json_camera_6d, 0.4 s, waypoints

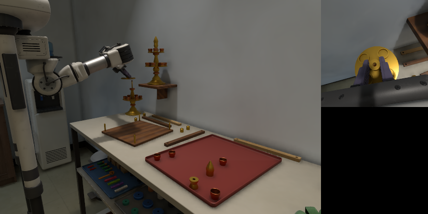R -229 -220 1431, 58 59 56, 59 18 -79, 25. Base. Camera 387, -1 -97 -22
{"arm": {"position": [-0.229, -0.220, 1.431], "rotation": [0.567, -0.785, 0.248, 0.588, 0.175, -0.790], "gripper": 0.025}, "base": [0.000, 0.000, 0.000]}

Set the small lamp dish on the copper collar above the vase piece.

{"arm": {"position": [-0.206, -0.210, 1.450], "rotation": [0.565, -0.788, 0.245, 0.589, 0.177, -0.789], "gripper": 0.012}, "base": [0.000, 0.000, 0.000]}
